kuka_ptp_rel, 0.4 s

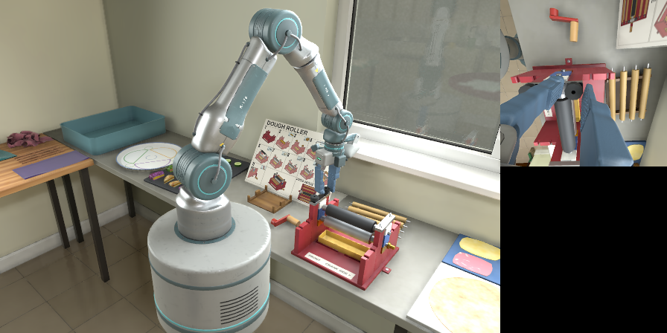R joints 90 28 116 0 36 92, 34 -478 188, 0 0 -100, -3 -100 0, 34. Torso joints 253. Base. Camera -828 380 838, 77 -48 -43, -53 -85 0

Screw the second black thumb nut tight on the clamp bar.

PTP_REL {A1 -1.72, A2 -0.61, A3 1.14, A4 -0.49, A5 -0.64, A6 -49.06}
